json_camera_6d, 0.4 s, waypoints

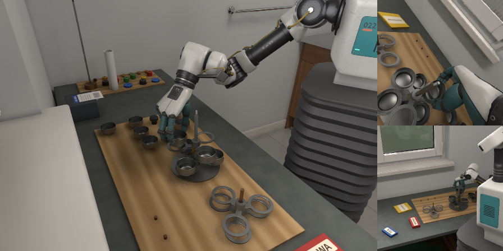R -33 25 754, 0 85 52, -60 42 -68, 48, tips 15 16 124, 24 78 125, 6 78 125, -10 43 56, -22 41 51. Base. Camera 1320, 0 -85 -52
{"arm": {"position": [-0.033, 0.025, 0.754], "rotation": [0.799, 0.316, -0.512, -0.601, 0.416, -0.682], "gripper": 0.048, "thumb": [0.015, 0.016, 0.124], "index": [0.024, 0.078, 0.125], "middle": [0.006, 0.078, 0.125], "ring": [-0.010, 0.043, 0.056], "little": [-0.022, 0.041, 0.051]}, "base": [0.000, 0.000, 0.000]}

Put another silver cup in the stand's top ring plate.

{"arm": {"position": [-0.033, 0.037, 0.762], "rotation": [0.799, 0.314, -0.512, -0.601, 0.420, -0.680], "gripper": 0.033, "thumb": [0.016, 0.028, 0.123], "index": [0.023, 0.070, 0.124], "middle": [0.006, 0.073, 0.124], "ring": [-0.011, 0.043, 0.056], "little": [-0.022, 0.041, 0.050]}, "base": [0.000, 0.000, 0.000]}
